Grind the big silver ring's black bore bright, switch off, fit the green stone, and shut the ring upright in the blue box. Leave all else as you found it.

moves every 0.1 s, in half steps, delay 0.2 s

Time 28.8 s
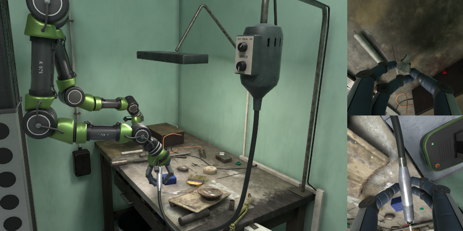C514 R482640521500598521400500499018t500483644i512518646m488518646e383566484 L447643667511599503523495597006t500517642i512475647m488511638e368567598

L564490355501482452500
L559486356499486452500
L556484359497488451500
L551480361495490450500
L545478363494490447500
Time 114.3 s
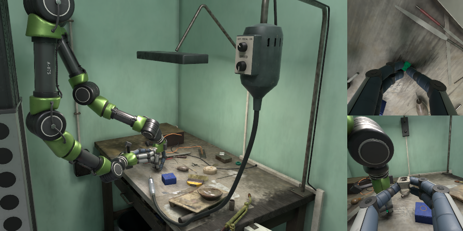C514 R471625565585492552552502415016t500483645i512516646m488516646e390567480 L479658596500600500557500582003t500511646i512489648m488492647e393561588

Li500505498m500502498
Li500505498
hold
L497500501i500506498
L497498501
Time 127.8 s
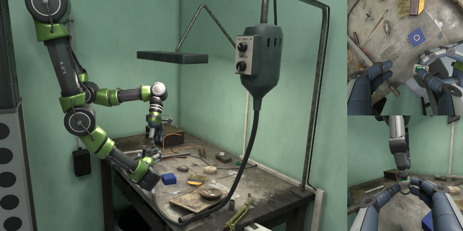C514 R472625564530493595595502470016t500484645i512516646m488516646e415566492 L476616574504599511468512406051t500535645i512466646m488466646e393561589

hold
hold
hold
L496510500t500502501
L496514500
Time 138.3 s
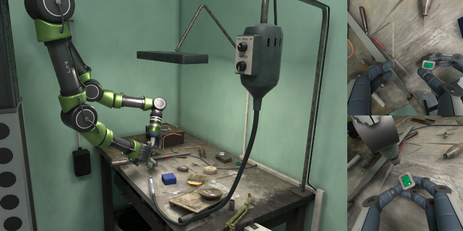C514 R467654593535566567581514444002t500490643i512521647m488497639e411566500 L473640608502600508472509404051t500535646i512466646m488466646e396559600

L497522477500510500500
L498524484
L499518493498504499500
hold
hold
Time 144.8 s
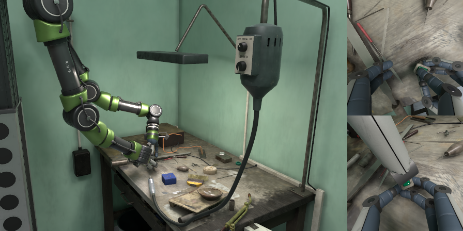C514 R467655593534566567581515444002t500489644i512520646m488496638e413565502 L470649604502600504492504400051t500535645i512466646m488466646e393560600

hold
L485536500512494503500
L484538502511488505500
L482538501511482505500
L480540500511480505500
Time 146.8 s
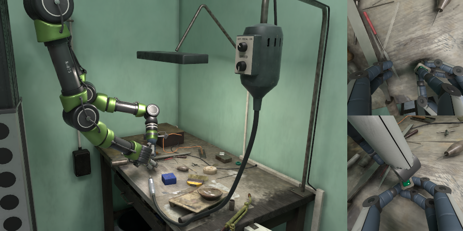C514 R467655592534566567581515444002t500489644i512520646m488496638e412566501 L469648604500600506507506400053t500536647i512466646m488466646e389562599

L500476504t500502500
R498500499 L503468514t500497499
L500466526t500495498
L497468533
L495478528
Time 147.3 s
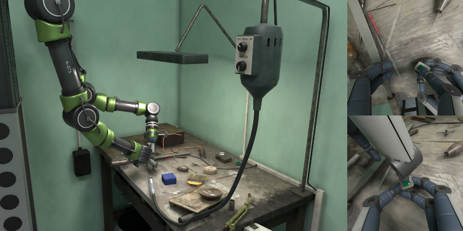C514 R467655592534566567581515444002t500489645i512520646m488496638e412566501 L469644605499600508507508401056t500539647i512466646m488466646e388563599

hold
hold
L499498502
hold
hold
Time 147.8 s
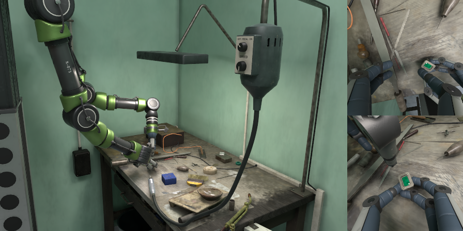C514 R467655592534566567581515444002t500489645i512520646m488496638e412566501 L468641610499600508507508401052t500535646i512466646m488466646e387563599

L496506490500490500500
L492512479501480498500
L487518470501472498500
L485520470500470500500
L488522473500476500500
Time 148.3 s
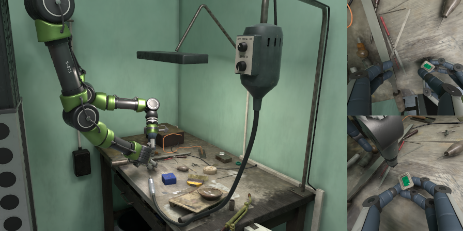C514 R467655593534566567581515444002t500489645i512520646m488496638e412566501 L468642608499600509513509401052t500535646i512466646m488466646e385563598

L492526479500482500500
L495520487
hold
hold
hold
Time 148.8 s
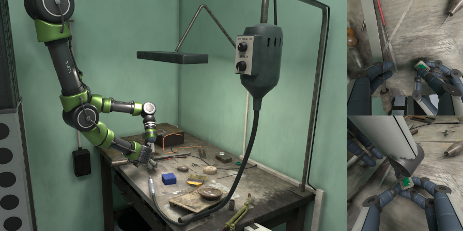C514 R467655592534566567581515444002t500489645i512520646m488496638e412566501 L466646604497600508527509404052t500535646i512466646m488466646e382564597

L498500499
hold
L500502500
L500506500
L500510500
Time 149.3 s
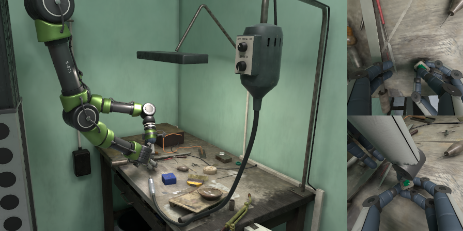C514 R467655592534566567581515444002t500489645i512520646m488496638e412566501 L466647604498600508527509404052t500535646i512466646m488466646e382564597

L500512500
L499512502
L497512501
L495512502
L493518501
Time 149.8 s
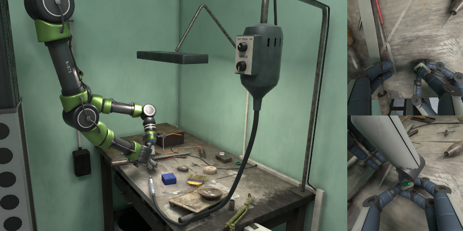C514 R467655592534566567581515444002t500489645i512520646m488496638e412566501 L467649604498600508527509404052t500535645i512466646m488466646e383564597

L493518501
L493518501t500500501
Lt500501501
hold
hold
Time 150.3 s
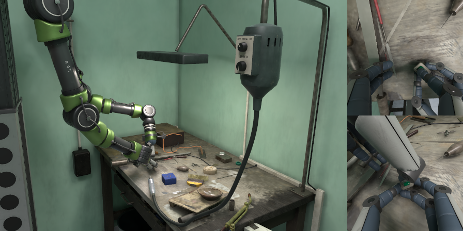C514 R467655593535566567581515444002t500489645i512520646m488496638e413565501 L467649604499600507527507404051t500534645i512466646m488466646e384564598

L490520502t500502502
L490524502
L488528503
L488532503
hold
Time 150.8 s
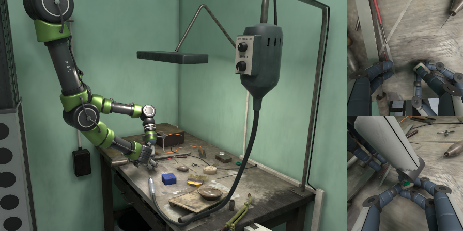C514 R467655593534566567581515444002t500489645i512520646m488496638e413565501 L467649604500600506527506404051t500534645i512466646m488466646e384564598

Lt500503502
hold
hold
L486536503t500504503
L486540503
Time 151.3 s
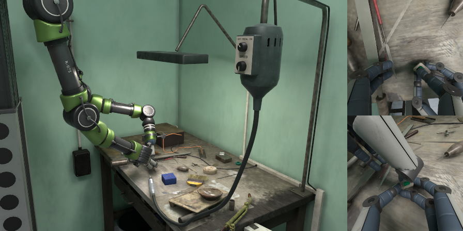C514 R467655593535566567581515444002t500489645i512520646m488496638e413565502 L467649604500600505527504404051t500534645i512466646m488466646e384564598

hold
hold
hold
L487532501t500505503
L488526502
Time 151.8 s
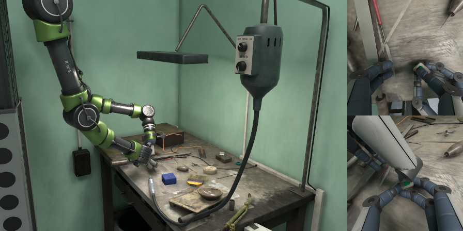C514 R467655593535566567581515444002t500489645i512520646m488496638e413565502 L467649604501600504527503404051t500534645i512466646m488466646e384564598

L491518501
L494510499t500505503
L495504496
L497500497
L497494497
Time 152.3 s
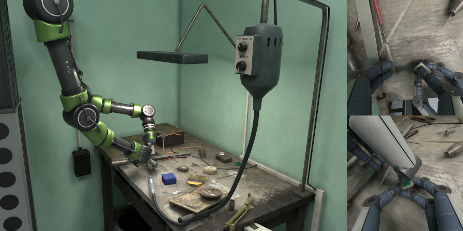C514 R467655593534566567581515444002t500489645i512520646m488496638e412566501 L467649604500600505527505404052t500536646i512466646m488466646e383564598

L497488497
L497482501t500503500
L496476505t500500499
L495480507t500497498
Lt500497498
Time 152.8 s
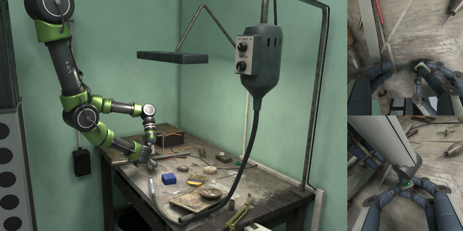C514 R467655592534566567581515444002t500489645i512520646m488496638e412566501 L466647604498600508527508404055t500539648i512466646m488466646e382564597

hold
hold
hold
hold
hold
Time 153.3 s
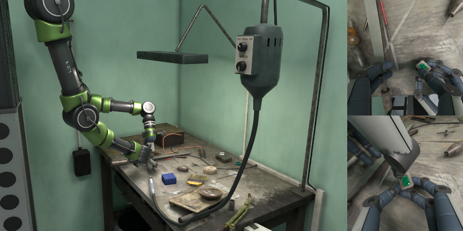C514 R467655592534566567581515444002t500489645i512520646m488496638e412566501 L466645605498600508527509404052t500535646i512466646m488466646e382564597

hold
hold
L511504500500532500500
L522508500500562500500
L533512499500588500500
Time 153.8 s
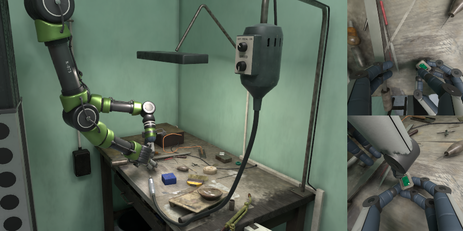C514 R467655592534566567581515444002t500489645i512520646m488496638e412566501 L466645605498600508527509404052t500535646i512466646m488466646e382564597

L533516494500592500500
L524514495498570499500
L513514495
L503510499
L500508500500504500500
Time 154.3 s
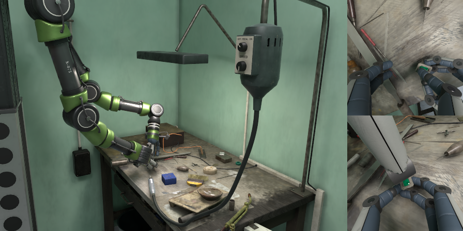C514 R467655593534566567581515444002t500489645i512520646m488496638e412566501 L472648605502600509476509403052t500535646i512466646m488466646e396559600

L498506504
hold
L498506504
Lt500499500
hold
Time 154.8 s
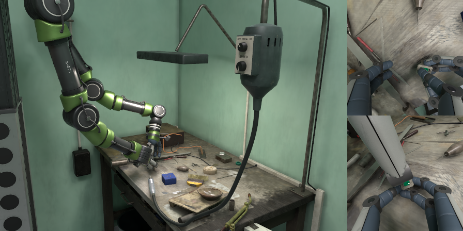C514 R467655593535566567581515444002t500489645i512520646m488496638e412566501 L472649605503600507472508404053t500536645i512466646m488466646e398558600

hold
L498506504
hold
L499506506
L499504506t500498501
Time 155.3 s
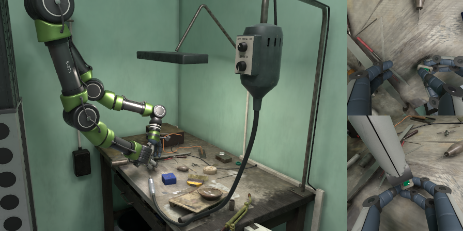C514 R467655593534566567581515444002t500488645i512520646m488496638e412566501 L472649605502600507472507404053t500536645i512466646m488466646e398558600

hold
Lt500497501
hold
hold
hold
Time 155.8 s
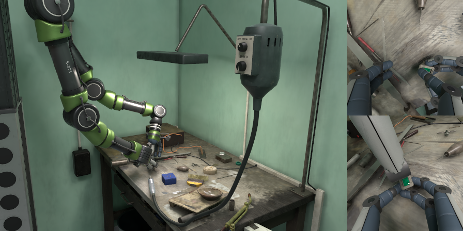C514 R467655593534566567581515444002t500488645i512520646m488496638e412566501 L472649606502600507472508404051t500534646i512466646m488466646e399558601

Rt500508498i500485497m500511507 Lt500501500
Rt500516495i500486499m500518507
Rm500518506
Ri500484497m500516503
Rt500512495i500481495m500516502 Lt500501500
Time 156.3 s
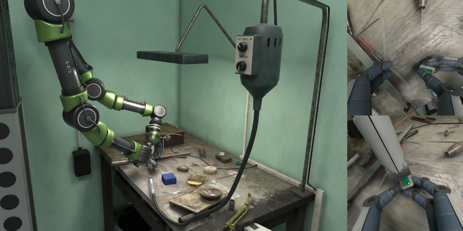C514 R467655593534566567581515444007t500490645i512522649m488507644e412566501 L473649606503600508472508404051t500534646i512466646m488466646e399558601

Rt500511496i500480495m500516501 Lt500501500
Ri500481496m500516501
Rt500512496m500511500 Lt500502500
hold
hold
